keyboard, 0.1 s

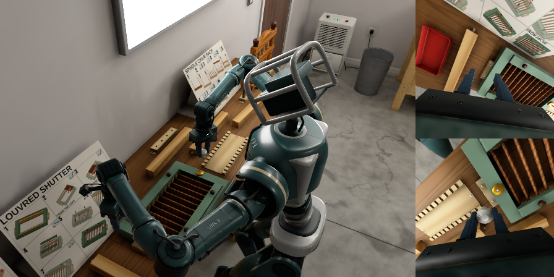R 4 960 1103, 0 100 0, -76 0 -65, 32. L -252 889 693, -1 100 0, 22 0 98, 43. Base. Camera 1075, 2 63 78, 100 -3 0

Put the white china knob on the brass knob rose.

R> a3 f2 s11 q2 x32
